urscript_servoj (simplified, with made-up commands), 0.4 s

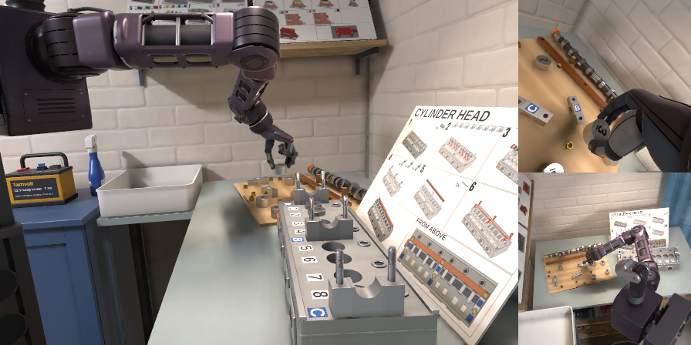R joints 91 55 -115 109 42 -70 101, 521 -257 122, 1 0 -100, 87 -50 1, 28, tips 13 18 104, 20 58 105, 5 59 105, -8 34 48, -18 35 43. Torso joints 718. Base. Camera -203 -811 294, 74 64 -21, 65 -76 -5
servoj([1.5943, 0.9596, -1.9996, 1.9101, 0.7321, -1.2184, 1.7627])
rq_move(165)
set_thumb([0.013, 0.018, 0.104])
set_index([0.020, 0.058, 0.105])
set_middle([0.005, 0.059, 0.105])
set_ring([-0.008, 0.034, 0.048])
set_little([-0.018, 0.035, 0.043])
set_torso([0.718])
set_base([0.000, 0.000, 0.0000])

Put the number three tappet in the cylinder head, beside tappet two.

servoj([1.7078, 1.3099, -2.0171, 2.1184, 0.7473, -1.2081, 1.5677])
rq_move(212)
set_thumb([0.014, 0.032, 0.101])
set_index([0.019, 0.052, 0.104])
set_middle([0.005, 0.053, 0.103])
set_ring([-0.009, 0.035, 0.047])
